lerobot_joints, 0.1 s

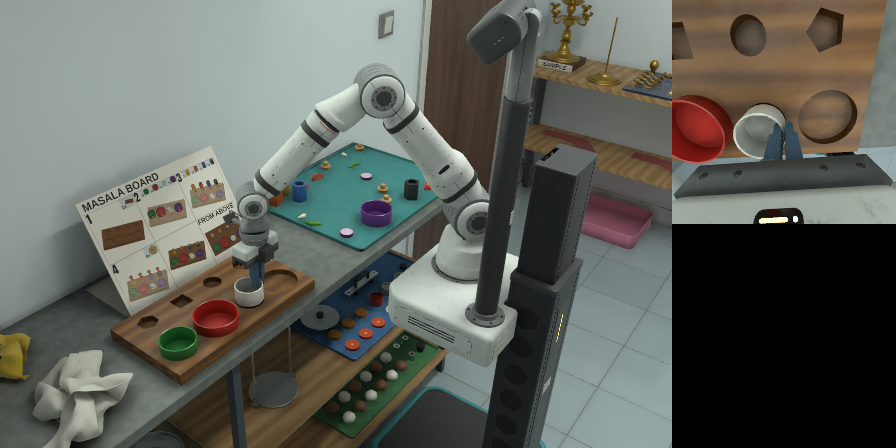R joints -48 32 105 0 44 47, 409 392 69, 0 0 -100, 2 -100 0, 4. Torso joints 494. Base. Camera -558 1334 1043, 52 -68 -52, -79 -61 1
{"j1.pos": -48.3, "j2.pos": 31.8, "j3.pos": 104.6, "j4.pos": 0.1, "j5.pos": 43.7, "j6.pos": 47.2, "grip.pos": 3, "t1.pos": 493.9, "forward.pos": 0.0, "left.pos": 0.0, "turn_left.pos": 0.0}

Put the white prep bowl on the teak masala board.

{"j1.pos": -48.3, "j2.pos": 32.2, "j3.pos": 104.8, "j4.pos": 0.1, "j5.pos": 43.0, "j6.pos": 47.2, "grip.pos": 0, "t1.pos": 493.9, "forward.pos": 0.0, "left.pos": 0.0, "turn_left.pos": 0.0}
